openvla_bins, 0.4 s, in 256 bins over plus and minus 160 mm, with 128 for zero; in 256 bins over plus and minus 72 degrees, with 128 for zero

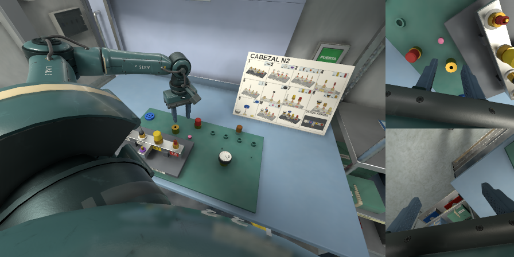R 386 172 156, 0 70 72, -68 -53 51, 110. L -44 -45 644, -1 70 71, -91 29 -30, 43. Base. Head 47 46. Camera 562, 0 -70 -72

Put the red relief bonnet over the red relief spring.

128 128 128 128 128 128 255 170 116 174 128 101 101 99 128 128 128 128 128
